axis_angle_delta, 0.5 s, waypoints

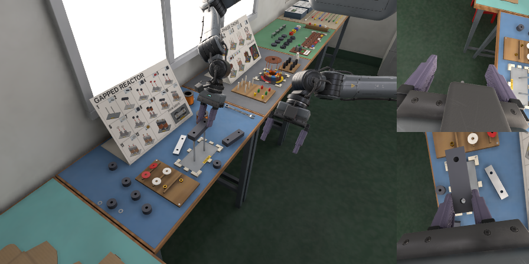R 531 -301 163, 47 1 -88, 0 -100 0, 34. L 563 0 237, 71 1 -71, 0 -100 0, 94. Base. Camera 1183 131 799, -61 -44 -66, -57 82 -1

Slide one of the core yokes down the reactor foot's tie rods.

right position: 0.2 0.0 -0.9; rotation: 0.84 -0.54 -0.02 1.9; gripper: 2.4
left position: 0.0 0.0 0.0
